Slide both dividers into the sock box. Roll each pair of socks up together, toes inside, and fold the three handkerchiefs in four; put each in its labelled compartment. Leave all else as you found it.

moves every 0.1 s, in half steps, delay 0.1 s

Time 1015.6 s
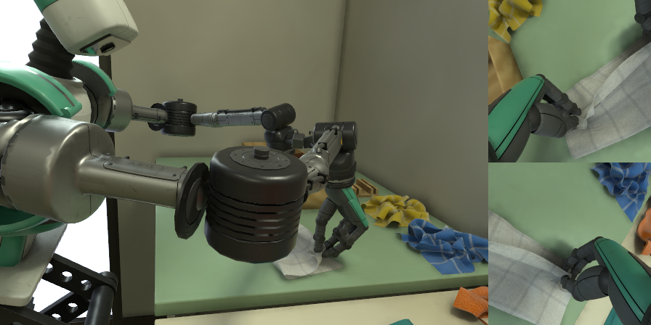C516 R544588419457590488586544525000t517542623i525557625m506554624r490543556l478542551e506536341 L526589461457590487414456475000t514461625i525452625m505451625r490457556l478459551e461545516

hold
hold
hold
R500498500501500496500t500510497i498493498m500496499 L500498500501500496500t502483494i496508497m500506496r500500501
R500498500500500493500t499502499i498497499m501500500r500500503l500500502 L501496498500500493500t501489497i498503499m501502498r500502503l500501501
R500496500502500491500t498494501i499502500m500505501r501497505l501497505 L501496498502500491500t501501499i500491501m501493500r500501505l501502505
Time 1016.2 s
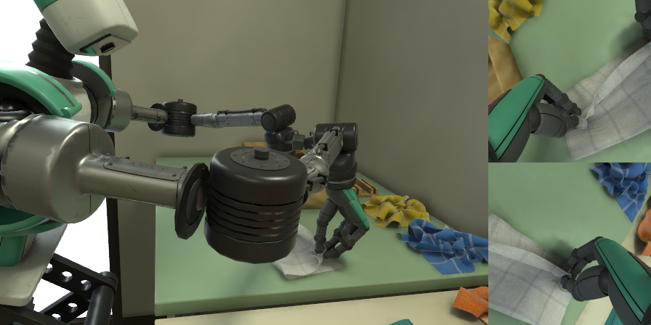C516 R545588419458590488586543525000t517542623i525557625m506554624r490543556l478542551e506537341 L526589461458590488414457475000t514461625i525452625m505451625r490457556l478459551e460545516

R500498500503500492500t498492501m500505501r500498505l502497506 L502498501502500491500t501499500i500495500m501496500r500502505l501502508
R502498501503500492500t499488501i500506500m500508501l501498506 L502498501503500492500t501506500i500490500m500491500r500501504
R502498501503500492500t500494501i500503500m500504501r500500502 L502498501503500492500t501503500i500492498m500497500
R502498501502500491500t500495500i500505500m500505500r500500502 L502498501503500492500t500507500i500489499m500494500r500500502
R501498498502500491500t500497500r500500502 L500498500502500491500t500501500i500497500m500499500r500500502
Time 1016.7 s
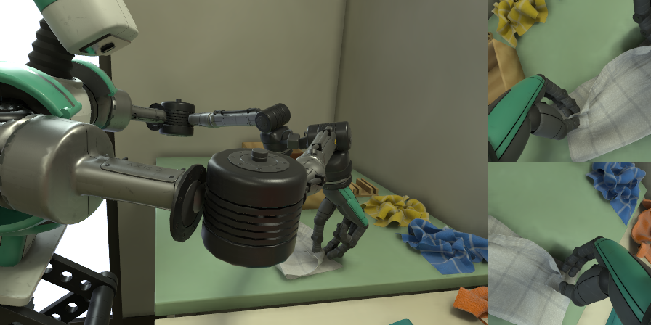C516 R545588419465593490589537526015t515532624i523562625m506562625r490541562l479539559e505537339 L527589461465593489411463474006t515464624i524444625m506442625r490460563l479461559e459545517

R500498500500500493500t500496500i500504500m500504500r500500502 L501498498502500491500t500506500i500495501m500494500
R502498501503500492500r500500502 L503498500502500491500t500503500i500498500m500497500r500500502
R503498502503500492500t500497500i500503500m500502500r500500502 L506498502503500492500t500507500i500494500m500493500
R506498502503500492500i500503500m500502500 L509496504503500492500t500502500i500498500m500498500
R509496502500500493500t500498500 L512496504503500492500t500504500i500496500m500496500
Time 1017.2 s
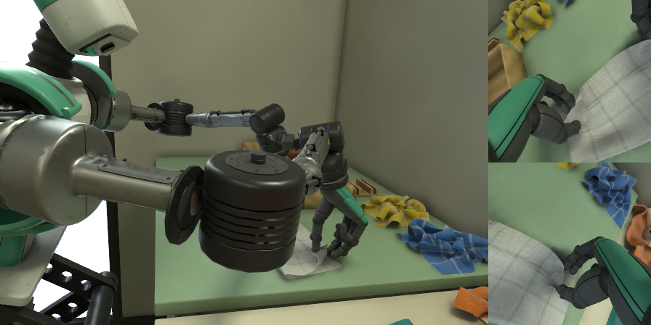C516 R546587419471595492592530527024t515527624i524566625m506567625r490540565l478539559e505537337 L528589461472595491408470473019t515470624i524436625m506436625r490460566l479461559e458546518

R510496503502500491500t500498500i500502500m500502500 L512496504502500491500i500498500
R510496503503500492500 L512496504502500491500t500503500i500497500m500497500
R509498502503500492500t500498500i500502500m500502500 L512496504502500491500t500502500
R508498503503500492500 L512498504503500492500t500503500i500498500m500498500
R508498503502500491500t500498500i500502500m500502500 L512498504502500494500i500498500m500498500
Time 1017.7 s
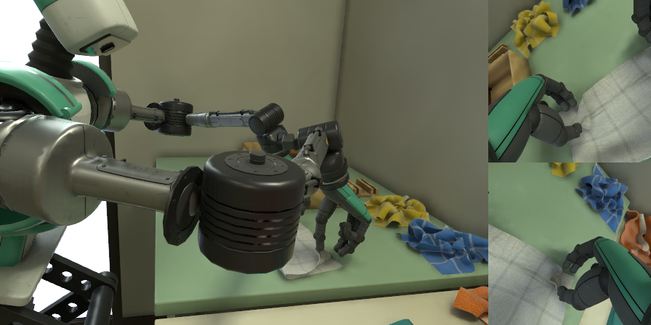C516 R549587420477597494593523527030t515525624i524570625m506569625r490540566l478539559e505537337 L531588463478597493406477473028t515475624i524431625m506431625r490460566l479461559e458545518

R508496503502500491500 L512496504502500494500t500502500i500498500m500498500
R509494502502500494500t500497500i500502500m500502500 L512494504502500491500t500502500i500498500m500497500
R509484502502500494500 L510484503t500502500i500498500
R509472502t501497500i500502500m500503500 L510472503501500496500t500503500i500498500m500498500
R508464503m500502500e503480502 L510464503i500498500m500498500
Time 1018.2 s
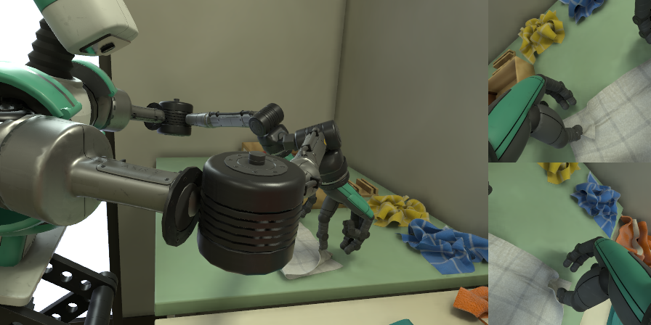C516 R551585420484599495595517528036t514522624i524572625m506572625r490540566l478539559e505536336 L534587464484599495405483473035t515478624i524428625m506428625r490460566l479461559e458545518

R508464503501500498500t500497500i500503500m500503500e503478502 L510464503501500498500t500503500i500498500m500498500e508480499
R508464503i500502500 L512464504501500498500i500497500m500498500
R509462502500500497500t500497500i500503500m500502500 L512462504502500497500t500502500m500498500
R506464502500500497500 L510464503t500502500i500498500m500498500
R506464502m500501500 L510466503500500497500
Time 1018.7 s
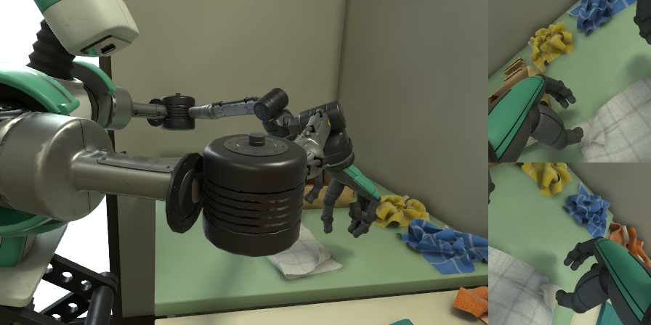C516 R553577421485599495595515528043t515518624i524576625m506576625r490540566l478539559e505532337 L538578465486599496405485472041t515481624i524425626m506425625r490460566l479461559e460541518

R504476501501500498500 L506476502i500499500
hold
R500500500
L500500500
hold
R490502500 L491504496502506501500
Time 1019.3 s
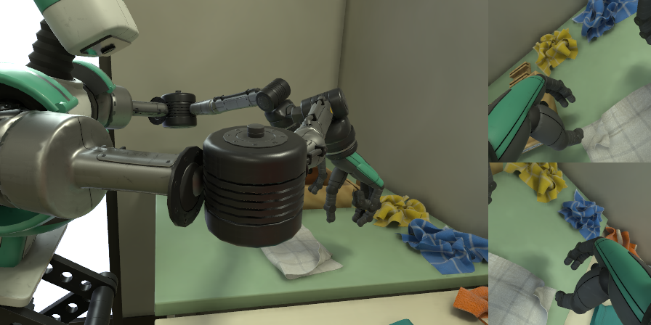C516 R554572421487599496595514528045t515517624i524577625m506577625r490540566l478539559e505530337 L539573465487599495405486472044t514483624i524423626m506424625r490460566l479461559e461540517

R472508501500500503500 L473510490500516503500
R458512503498500506500 L457514483501524506500
R452512504498500506500 L454516481501526506500
R452512504498500506500 L454516481500528507500
R453514503498500506500 L454516481500528507500
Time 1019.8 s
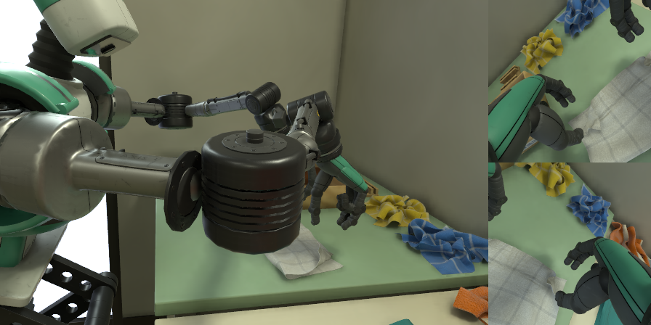C516 R546574422484599495595517528045t515517624i524577625m506577625r490540566l478539559e505532336 L531576462484599499402484488044t514483624i524423626m506424625r490460566l479461559e458541520

R453514503498500506500e500500497 L454516481500528507500
R452514504498500506500e500498497 L454516481500528507500
R452512504498500506500 L454518481500528507500
R452512504497500508500 L454516481500528507500e484496511
R461520506498500506500 L462520487501522506500e484500511
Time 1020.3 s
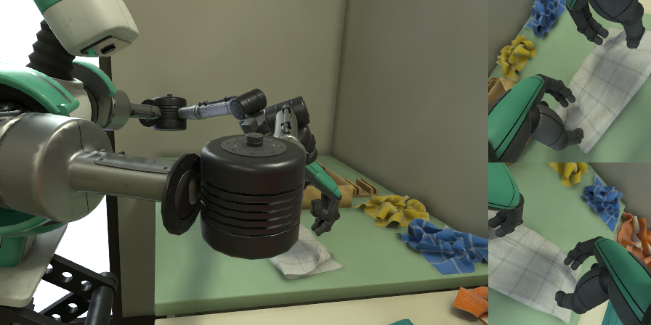C516 R534578423479598494594522527045t515517624i524577625m506577625r490540566l478539559e505532335 L519580457478597503403478512044t514483624i524423626m506424625r490460566l479461559e453543523

R475532507 L480528497500514503500
R487542508 L492538504499508502500
R491544508 L498538506500506500500
R494532508 L498530506500504500500
R496516505
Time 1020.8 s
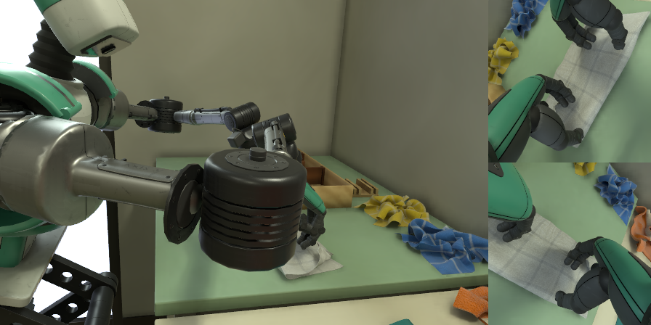C516 R529587425477597493593524527045t515517624i524577625m506577625r490540566l478539559e505536336 L516588457477597506406476522044t514483624i524423626m506424625r490460566l479461559e450545525

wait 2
L498500499
L500500500
R506500495 L504500508
R513500490 L509498514500502500500
R518500486 L513498520500504500500
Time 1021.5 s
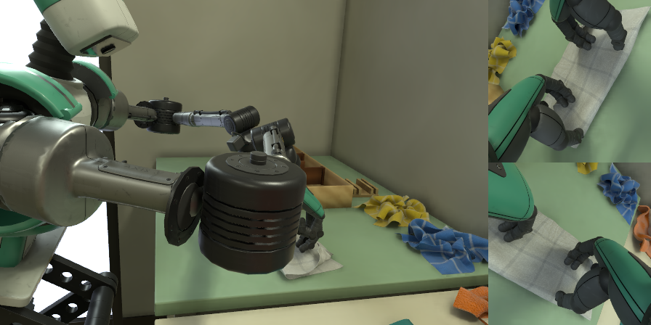C516 R529588425477597493593524527045t515517624i524577625m506577625r490540566l478539559e505537337 L516589458477597506406476523044t514483624i524423626m506424625r490460566l479461559e449545525

R518500486 L513500520
R518500486 L513500520500504500500
R517500487 L513500520
R517498487 L513498520500502500500
R517498487 L513498520500502500500
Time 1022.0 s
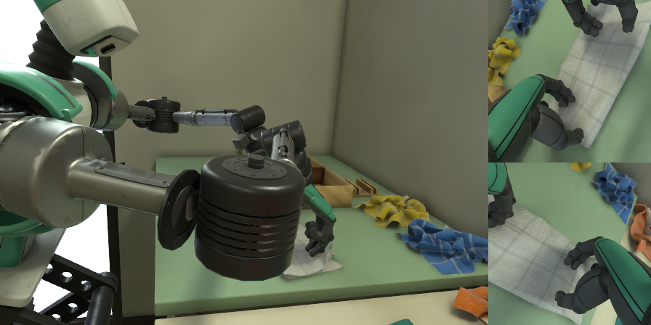C516 R534588422477597493593524527045t515517624i524577625m506577625r490540566l478539559e504537334 L519589463477597507406476525044t514483624i524423626m506424625r490460566l479461559e448545526

R520498487 L513500520500504500500
R520500487 L513500520
R518500486 L511500518498504499500
R517500487 L513498520
R517500487502500501500 L513498520500504500500
